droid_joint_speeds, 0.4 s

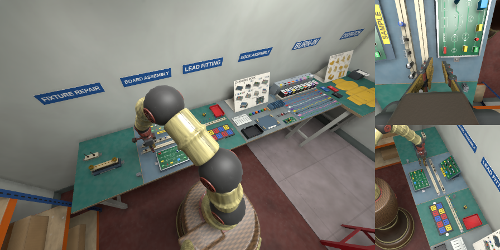R joints -21 21 33 93 -1 33 115, 545 197 891, 0 -1 -100, -100 6 0, 25. Torso joints 257. Base. Camera 44 161 1741, 55 -27 -79, -43 -90 0

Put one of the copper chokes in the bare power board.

[-0.11, 0.32, -0.12, -0.38, 0.00, 0.17, 0.11, 0.81, 0.000, 0.000, 0.000, 0.000]
